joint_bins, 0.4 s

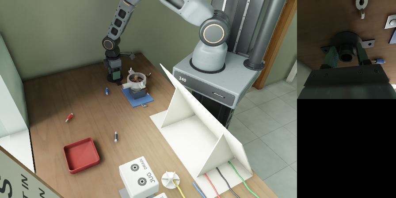R joints 68 54 99 0 27 -44, 233 -429 26, 1 -1 -100, 42 91 0, 50. Torso joints 575. Base. Camera 904 331 722, -59 -47 -66, -62 78 1

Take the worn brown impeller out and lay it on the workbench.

126 107 140 128 137 130 137 128 128 128 128
